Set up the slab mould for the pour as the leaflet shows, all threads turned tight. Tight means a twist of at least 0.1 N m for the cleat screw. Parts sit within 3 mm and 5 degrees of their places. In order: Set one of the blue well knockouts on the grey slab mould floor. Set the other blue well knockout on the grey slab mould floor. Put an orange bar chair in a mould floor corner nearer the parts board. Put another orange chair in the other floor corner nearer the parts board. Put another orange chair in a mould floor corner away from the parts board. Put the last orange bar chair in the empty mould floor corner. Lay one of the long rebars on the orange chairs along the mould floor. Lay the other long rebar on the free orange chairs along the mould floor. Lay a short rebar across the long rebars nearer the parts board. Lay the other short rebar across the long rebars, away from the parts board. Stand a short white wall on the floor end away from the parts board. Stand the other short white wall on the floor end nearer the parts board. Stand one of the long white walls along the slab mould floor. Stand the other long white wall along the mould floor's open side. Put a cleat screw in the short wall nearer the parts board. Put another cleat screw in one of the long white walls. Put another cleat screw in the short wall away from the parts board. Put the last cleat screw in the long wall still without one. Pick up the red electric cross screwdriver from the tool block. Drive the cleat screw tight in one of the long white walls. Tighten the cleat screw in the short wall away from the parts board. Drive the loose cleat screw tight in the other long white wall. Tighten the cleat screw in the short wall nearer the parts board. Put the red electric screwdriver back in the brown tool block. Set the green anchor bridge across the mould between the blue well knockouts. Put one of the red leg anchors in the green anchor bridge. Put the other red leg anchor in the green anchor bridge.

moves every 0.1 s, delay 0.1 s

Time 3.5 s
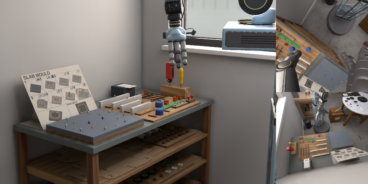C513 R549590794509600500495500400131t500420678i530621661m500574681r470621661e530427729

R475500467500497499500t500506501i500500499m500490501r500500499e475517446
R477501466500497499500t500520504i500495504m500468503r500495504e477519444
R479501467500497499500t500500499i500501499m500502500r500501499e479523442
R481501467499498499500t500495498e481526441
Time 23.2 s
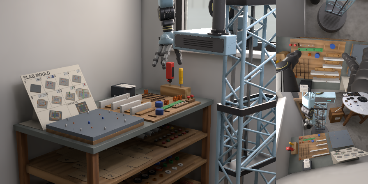C513 R547601845512599492439502421135t500420676i530624657m500578678r470624657e537426804

R496512496501503501500t500508500m500494500
R495516496501504501500t500511500m500491500
R495516496501505501500t500510500m500490500
R495518495501506502500t500507500m500489500
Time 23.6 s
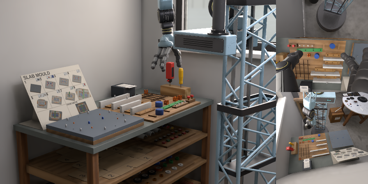C513 R545605843512599493436502423123t500426676i530624657m500572678r470624657e536429807

R493521494501506502500t500506500m500489500
R493522494502506502500t500506500m500489500
R492523494502506502500t500507500m500489500
R493523493502506502500t500508500m500488500
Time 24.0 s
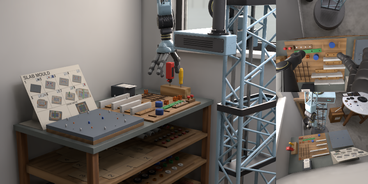C513 R543613841509599494430502429102t500434676i530624657m500559678r470624657e534434813

R493523493501507502500t500508500m500488500
R493523494501507502500t500509500m500488500
R492523494501506503500t500509500m500489500
R492523494502506503500t500509500m500495500
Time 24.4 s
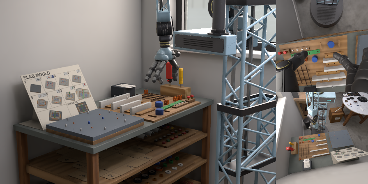C513 R540623839507600495423502436079t500442676i530624657m500545678r470624657e534440821

R493523493502507502500t500509500m500496500
R493522493501507502500t500510500
R492522493501507502500t500506500m500499500
R493522494501506503500t500507499i500498502m500487497r500498502
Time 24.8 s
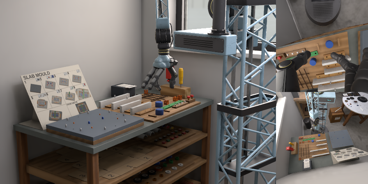C513 R537632836504600497417502444063t500452676i530624657m500539678r470624657e536448830

R493522494502505502500t500501500i500501500m500499500r500501500e515523530
R493521494501505502500t500503500e514523527
R493520493501505502500t500503500
R492518494501504502500
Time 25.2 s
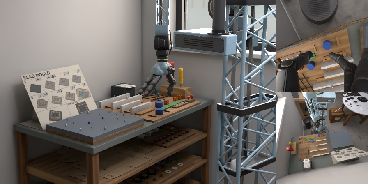C513 R534642834502600499413501451055t500457676i530625657m500535678r470625657e539457841

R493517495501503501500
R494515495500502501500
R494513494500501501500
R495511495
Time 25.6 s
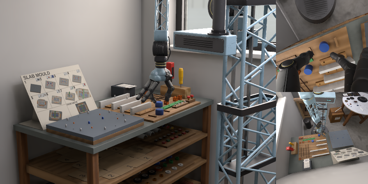C513 R531649831501600500411501455054t500459676i530624658m500537678r470624658e541465847

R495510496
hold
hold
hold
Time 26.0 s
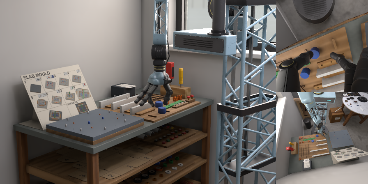C513 R529653830500600500411500455054t500459676i530624658m500537678r470624658e540470849

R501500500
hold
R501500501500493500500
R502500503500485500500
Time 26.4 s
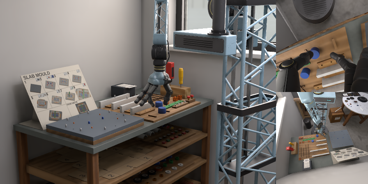C513 R529653830500600500411500455054t500459676i530624658m500537678r470624658e540470849

R502499503501480500500
R502499504501480500500
R502499503500480500500
R502500504500480500500e496499497
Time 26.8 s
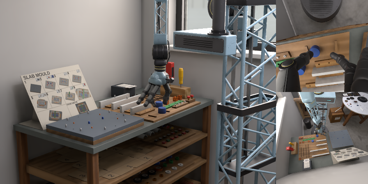C513 R530653831500600500424500435054t500460676i530624658m500537678r470624658e537469847

R503500504500480500500e497499497
R503500503500480500500e496499497
R503500503500480500500
R502500504501480500500
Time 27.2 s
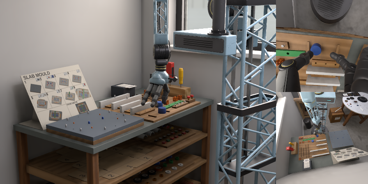C513 R531652832500600500446500416054t500460676i530624658m500537678r470624658e536469845

R502500504501480500500
R502499503500480500500
R503499503500480499500
R503500504500480499500
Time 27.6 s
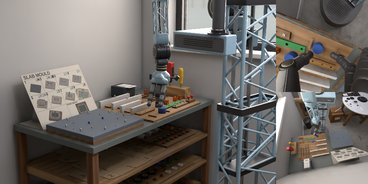C513 R532652834500600500472500404054t500460676i530624658m500537678r470624658e534468844

R502500504500480500500e492499493
R502500504501481500500
R503499503501481500500
R503499503500481500500
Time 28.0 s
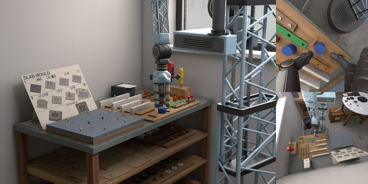C513 R533652836500600500501500400054t500460676i530624658m500537678r470624658e531468841

R503501505500482500500e495501497
R503503505500485500500
R501503502
R501501501500498500500
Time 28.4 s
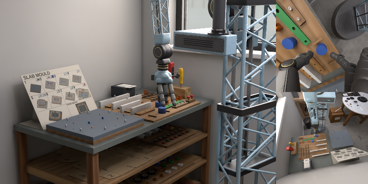C513 R534653837500600500526500403054t500460676i530624658m500537678r470624658e530468840

hold
hold
R499511500
R499521500500499500500
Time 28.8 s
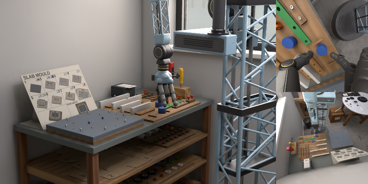C513 R534653837500600500528500404054t500460676i530624658m500537678r470624658e530468841

R499526500
R500521500
R500512499
R500504499
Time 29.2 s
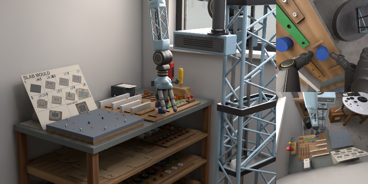C513 R534662838500600500529500404054t500460676i530624658m500537678r470624658e527477843

hold
Rt500501500i500501499m500498500r500501499
Rt500505500m500495500
Rt500508500
Rt500510500m500495500
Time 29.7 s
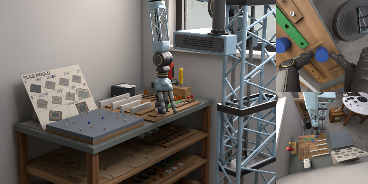C513 R534663837500600500529500404052t500461676i530623658m500535678r470623658e526479843

Rt500504500m500495500
Rt500504500m500495500
Rt500509498i500499500m500484496r500499500
Rt500520493i500496503m500469488r500496503
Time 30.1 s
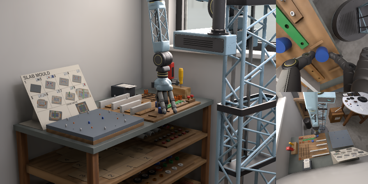C513 R534663837500600500529500404041t500467676i530623659m500531678r470623659e526478843

R500499500t500528489i500493506m500459480r500493506
R500491500t500525490i500494505m500463483r500494505
R501482500t500525491i500495504m500463484r500495504
R501478500t500524492i500495503m500464485r500495503
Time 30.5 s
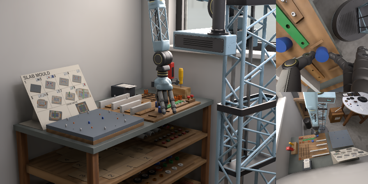C513 R534661837500600500529500404037t500469675i530614666m500529678r470614666e527477843

R500480500i500496503r500496503
R499488501i500497502r500497502
Ri500495503r500495503
Rt500523492i500498501r500498501
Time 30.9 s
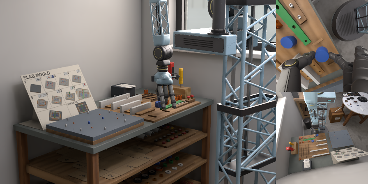C513 R534654837500600500529500404037t500469675i530609670m500529678r470609670e529470841

Ri500498501m500465486r500498501
R499499499i500497502r500497502
R493494495
R484490489
R471491481500501500500i500499500r500499500
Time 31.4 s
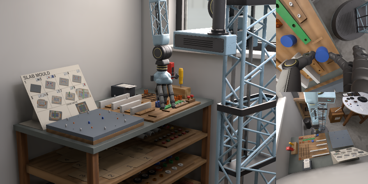C513 R532653836500600500529500404037t500469675i530604673m500529678r470604673e528469840

R462496474i500501499m500466486r500501499
R456498471500501500500i500500499r500500499
R455498471500502500500i500497501r500497501
R456498471
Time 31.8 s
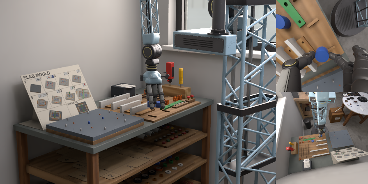C513 R516651826500600500527500404037t500469675i530603673m500529678r470603673e518466828

R455498471500501500500i500494503r500494503
R455498471500501500500
R455498471500501500500i500495502r500495502
R457498470500501500500
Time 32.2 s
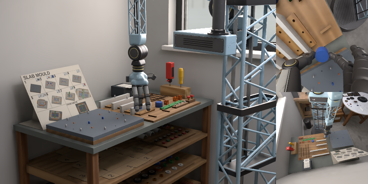C513 R498650815500600500525500403037t500469675i530597675m500529678r470597675e506466813

R456498471500501501500
R455498471500502501500
R456498471e483503462
R456498471499501500500e483504460
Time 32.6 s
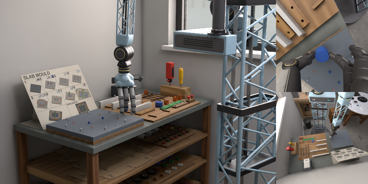C513 R479650803500600500523500403037t500469675i530595676m500529678r470595676e498466798

R456498471500501500500e485505462
R457498472500501500500e486506464
R460499473500501500500
R468504479500501501500
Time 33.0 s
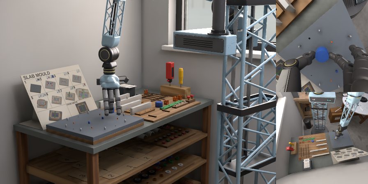C513 R461649791500600500521500402037t500469675i530595676m500529678r470595676e491468782

R479509486
R491508494
R497503499
hold
